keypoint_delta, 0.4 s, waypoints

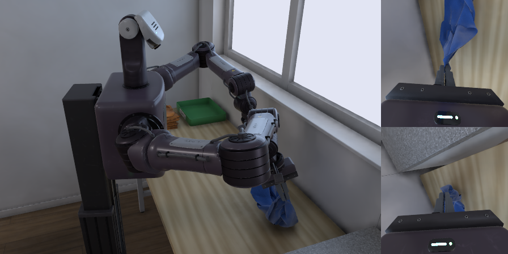R 288 665 824, 37 93 3, -92 37 -7, 3. L 270 663 1112, 37 93 2, -93 37 -7, 2. Base. Camera 892, -1 45 89, 100 1 0

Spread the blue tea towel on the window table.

R500457500504498500496501499 L499457500505498501496501501 B500500500
